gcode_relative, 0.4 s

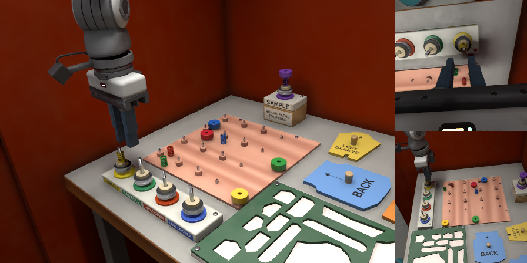R 524 38 83, 1 1 -100, 53 85 1, 22. Base. Camera 7 -243 368, 86 25 -45, 23 -97 -9

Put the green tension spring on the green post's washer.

G91 G1 X34.7 Y-40.2 Z-28.6 A-0.4 B0.0 C-2.4 S22.1
